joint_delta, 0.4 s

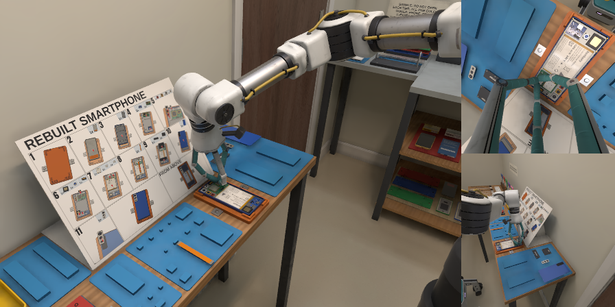R joints 77 24 -99 92 72 -91 -17, 583 -124 24, -1 -28 -96, 4 96 -28, 1, tips 0 -4 198, 7 2 199, -9 2 199. Torso joints 421. Base. Camera 149 524 612, 44 -72 -54, -85 -53 1

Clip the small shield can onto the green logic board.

R500500500500500500500517t500488501i507507500m494506500
